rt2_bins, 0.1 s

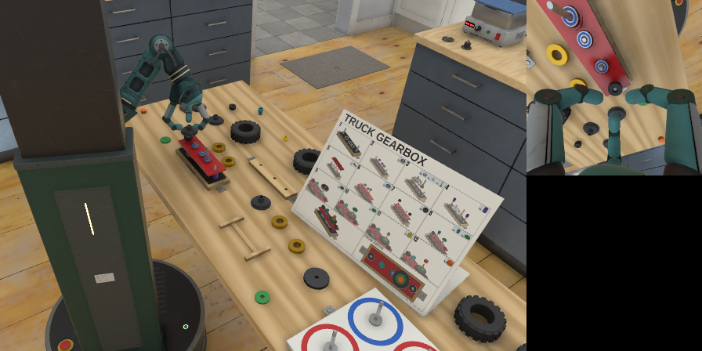R 165 -256 93, 0 -1 -100, 62 78 0, 36, tips 0 -26 136, 23 13 136, -23 13 136. Base. Camera -987 -190 836, 75 -20 -63, -21 -98 5

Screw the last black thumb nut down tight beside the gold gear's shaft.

0 139 120 130 128 129 134 193 128 128 128 128 128 128 128 128 128 128 128 128
